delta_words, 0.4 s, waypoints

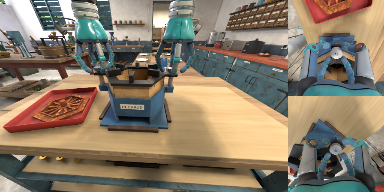R 92 87 310, 0 100 0, -16 0 -99, 45, tips 0 -29 123, 30 0 123, 0 29 123, -30 0 123. L -151 88 323, -1 100 0, -64 0 77, 45, tips 0 30 123, 30 0 123, 0 -29 123, -29 0 123. Base. Head 6 32. Camera 273, 0 52 85, 100 0 0

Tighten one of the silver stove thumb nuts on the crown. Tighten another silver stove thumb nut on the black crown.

R near 1 ccw 51 close 13t500508500i492500500m500492500r508500500 L left 1 ccw 52 close 13t500492500i491500500m500507501r508500500 B500500500
